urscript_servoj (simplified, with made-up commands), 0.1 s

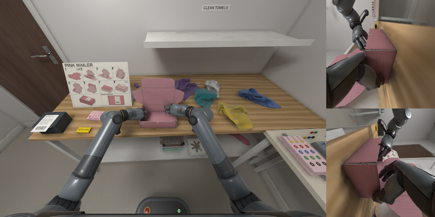R joints 7 14 -18 115 43 -51 -77, 601 -60 65, 77 14 -62, 2 97 25, 47, tips 17 15 124, 27 79 125, 6 78 125, -13 40 67. L joints 5 22 -12 111 58 -52 -89, 604 135 29, 77 -12 -63, 1 98 -18, 5, tips 14 -37 122, 25 -58 124, 6 -59 125, -14 -43 56. Torso joints 607. Base. Head 0 46. Camera 129 -1 563, 70 0 -72, 0 -100 0
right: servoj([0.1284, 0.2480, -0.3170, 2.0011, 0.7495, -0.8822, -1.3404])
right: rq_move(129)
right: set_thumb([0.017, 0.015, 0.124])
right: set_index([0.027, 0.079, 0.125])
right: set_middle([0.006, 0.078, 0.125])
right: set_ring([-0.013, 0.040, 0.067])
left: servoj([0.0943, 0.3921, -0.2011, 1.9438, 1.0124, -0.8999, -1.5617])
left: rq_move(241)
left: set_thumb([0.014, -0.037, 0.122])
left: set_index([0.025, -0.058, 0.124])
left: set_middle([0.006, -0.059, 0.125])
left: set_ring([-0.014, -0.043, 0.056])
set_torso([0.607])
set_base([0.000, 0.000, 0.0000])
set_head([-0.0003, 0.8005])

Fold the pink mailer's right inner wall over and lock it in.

right: servoj([0.1349, 0.2456, -0.3186, 1.9897, 0.7492, -0.8799, -1.3418])
right: rq_move(132)
right: set_index([0.027, 0.077, 0.125])
right: set_ring([-0.013, 0.041, 0.066])
left: servoj([0.0926, 0.3912, -0.2029, 1.9275, 1.0202, -0.8907, -1.5813])
left: rq_move(255)
left: set_thumb([0.017, -0.046, 0.119])
left: set_index([0.024, -0.057, 0.123])
left: set_middle([0.006, -0.051, 0.122])
left: set_ring([-0.013, -0.043, 0.057])
set_base([0.000, 0.000, -0.0002])
set_head([-0.0025, 0.8008])
